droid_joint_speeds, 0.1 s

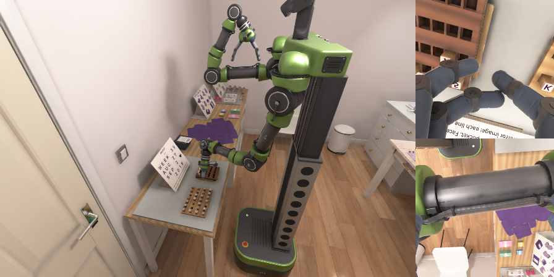R joints -2 78 129 -1 113 1, 266 -214 1587, 0 0 -100, 100 0 0, 126, tips 0 -75 146, 12 74 147, -12 74 147. L joints -29 9 78 -30 -101 -54, 483 49 880, 13 -12 -98, -10 99 -13, 1, tips 0 16 145, 12 -15 146, -12 12 128. Torso joints 790. Base. Camera 211 986 1831, 20 -81 -56, -98 -22 -3

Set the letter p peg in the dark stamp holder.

[0.00, 0.00, 0.00, 0.00, 0.01, 0.00, 0.00, 0.000, 0.000, 0.000, 0.000, 0.000, 0.000, 0.000, 0.000, 0.000, 0.30, -0.29, 0.35, -0.08, 0.55, -1.20, 1.00, 0.000, 0.000, 0.000, 0.000, 0.000, 0.000, 0.000, 0.000, 0.000, 0.000, 0.000, 0.000, 0.00]
